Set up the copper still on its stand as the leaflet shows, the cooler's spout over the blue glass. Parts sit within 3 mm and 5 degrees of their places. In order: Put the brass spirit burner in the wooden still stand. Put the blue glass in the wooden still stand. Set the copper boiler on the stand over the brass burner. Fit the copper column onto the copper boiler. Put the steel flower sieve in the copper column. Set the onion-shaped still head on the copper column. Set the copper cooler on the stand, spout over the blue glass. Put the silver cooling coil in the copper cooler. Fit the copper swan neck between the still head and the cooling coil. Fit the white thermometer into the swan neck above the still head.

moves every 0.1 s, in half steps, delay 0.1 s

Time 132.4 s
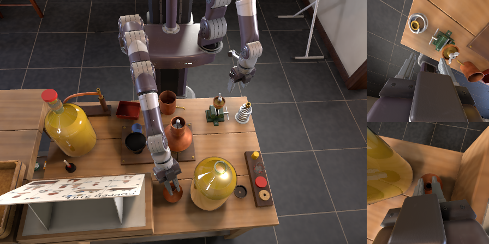C559 R504759326530580447413500451022e470691420 L573731438500600500408500460061e553627486

R498438501
R498412504500504500500
R498398504500506500500
R498392507500506500500
R500392510500504500500
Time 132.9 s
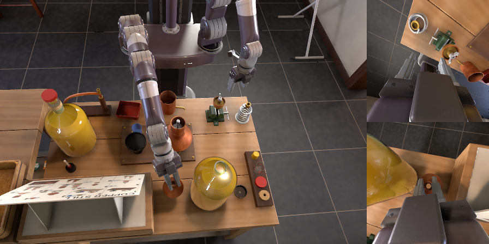C559 R504739326527580446411500454022e470680422 L573731438500600500408500460061e553627486

R501392517500504500500
R502394524500504500500
R505396535500504500500
R507400543
R506406555500502500500
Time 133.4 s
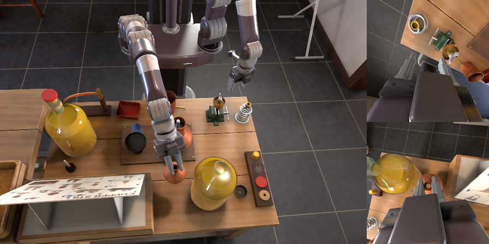C559 R505711333525580445409500458022e470663429 L573731438500600500408500460061e553627486

R506412562
R507418572
R507424579
R505436586
R505448591501498502500
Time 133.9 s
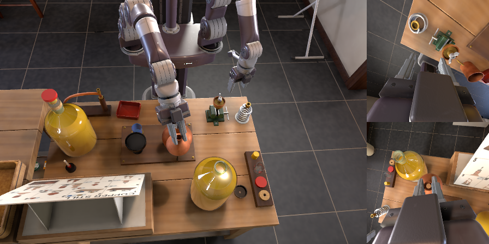C559 R507688353525579445409500459022e468639450 L573731438500600500408500460061e553627486

R502468601
R501488602502496499500
R499512591
R498532574
R498542542
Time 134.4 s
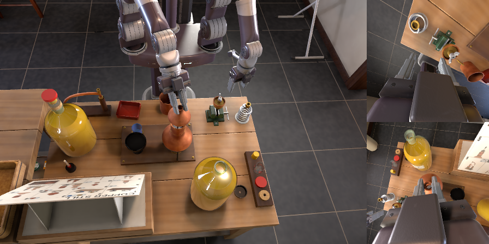C559 R507688378526579445410500457022e463628471 L573731438500600500408500460061e553627486

R500542516501500502500
R499530506
R500514503
hold
hold
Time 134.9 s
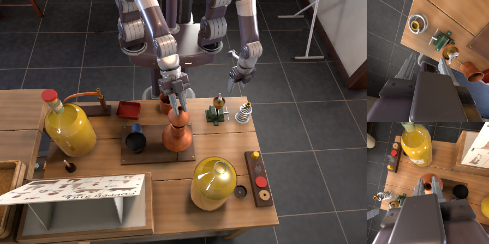C559 R507695380526580446410500457022e463629471 L573731438500600500408500460061e553627486

R497498503
hold
hold
R500496503
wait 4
R498500501
R498504501
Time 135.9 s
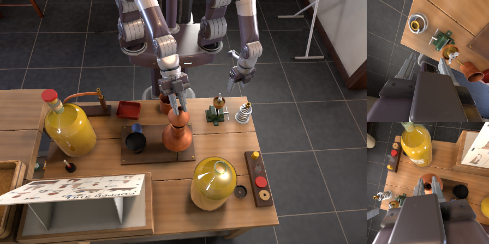C559 R507695380526580446410500457022e463629471 L573731438500600500408500460061e553627486

R498508501
R498508501
R497508503
R497508503
R500508503
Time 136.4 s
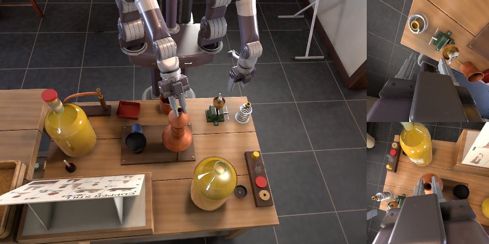C559 R507698379526580446410500457022e463629470 L573731438500600500408500460061e553627486

R500510503
R498510501
R498508501
R500508503
R500510503
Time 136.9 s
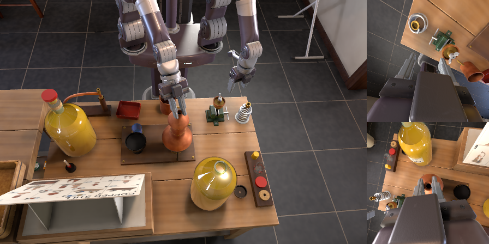C559 R507701379526580446410500457022e464630469 L573731438500600500408500460061e553627486

R498498501500500500500
hold
hold
hold
hold
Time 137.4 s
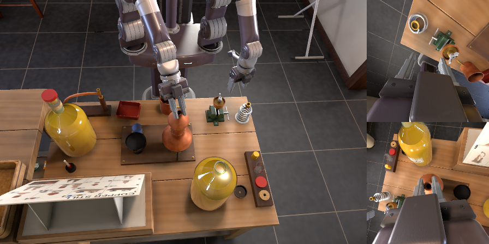C559 R507701379526580446410500457022e464630469 L573731438500600500408500460061e553628486

hold
R498498504500500500500
R498498507
hold
R498498504500500500512
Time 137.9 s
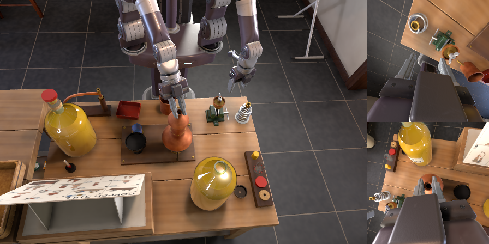C559 R507701380526580445410500457022e464629469 L573731438500600500408500460061e553627486

hold
hold
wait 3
R498496501 L498496501
R498490501e502492499 L498490501e500492500
R498482501e502482499 L500482503e500482500
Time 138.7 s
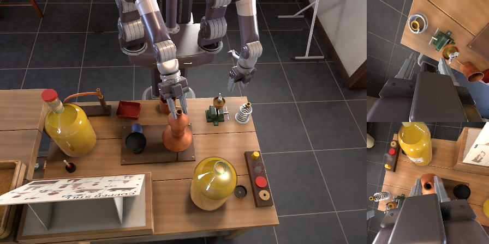C559 R507701380526580445410500457034e464629469 L573731438500600500408500460061e553627486

R500472503e502474499 L500474503e502474499
R500466503e500466500 L498466501e502466499
R500458503e500460500 L498458501e500460500
R497450503e498458501 L498450501e498456504
R497446503e498458501 L500446503e498456507
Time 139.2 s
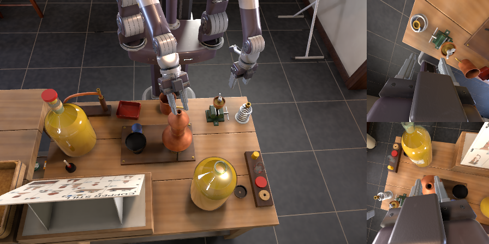C559 R507691380526580446410500457034e463619470 L573722438500600500408500460061e552617486

R498450501e500458500 L500450503e498458504
R500456503e502460499 L498456501e500458500
R500460503e502460499 L498460501e500460500
R498458501e500460500 L498460501e500460500
R498460501e502462499 L500460503e500460500
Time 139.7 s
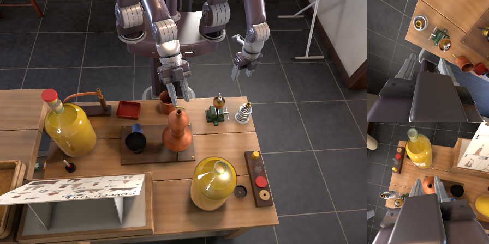C559 R507679380526580445410500457034e463610470 L573710438500600500408500460061e552608487

R498462504e502462499 L498462504e502460499
R498460504e500460500 L497460503e500460500
R498458501e502460499 L498458501e500460500
R498456501e502460499 L498456501e500460500
R498458501e502460499 L498458501e500460500
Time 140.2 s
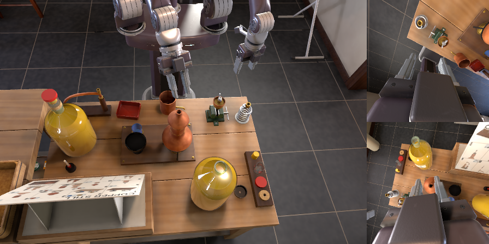C559 R507669380526580445410500457034e463599470 L573699438500600500408500460061e552597487

R500458503e500460500 L500458503e500460500
R500460503e500460500 L500460503e500460500
R497458503e500460500 L498458501e500460500
R497460503e500460500 L498460501e502460499
R500460503e502460499 L500460503e502460499
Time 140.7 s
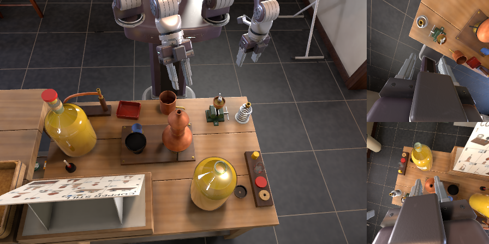C559 R507656380526580445410500457034e463585470 L573687438500600500408500460061e552583487

R500458503e502460499 L500460503e500460500
R498456501e500460500 L498456501e498460501
R498458501e500462500 L497458503e500460500
R497460503e500462500 L497458503e500460500
R498460504e500460500 L500460503e500462500
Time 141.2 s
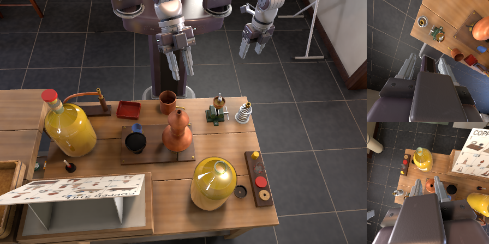C559 R507645380526580445410500457034e463574470 L573676438500600500408500460061e552572487

R500460503e502460499 L500460503e502462499
R500460503e502460499 L498460501e502460499
R498460501e500460497 L498462501e500460497
R497468503e502462496 L500468503e502462493
R497478503e500472497 L500476503e503470495
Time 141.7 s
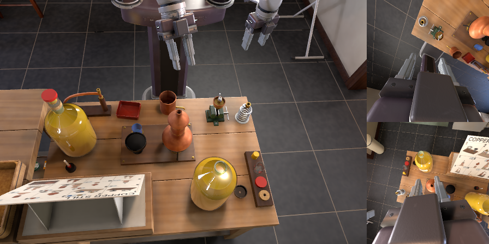C559 R507634380526580445410500457034e464563469 L573665438500600500408500460061e553561486

R500486503e502486499 L498486501e500484497
hold
hold
R494514512505506496500
R493532523511516491500
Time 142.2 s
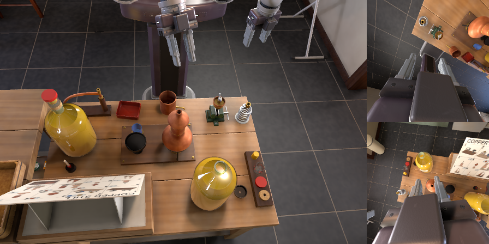C559 R507633380526580446409500458034e464561469 L573663438500600500408500460061e553559485

R491548530515522490500
R491560536518526488503
R492564538518528488500
R492564538518528488508
R490564539518528488500
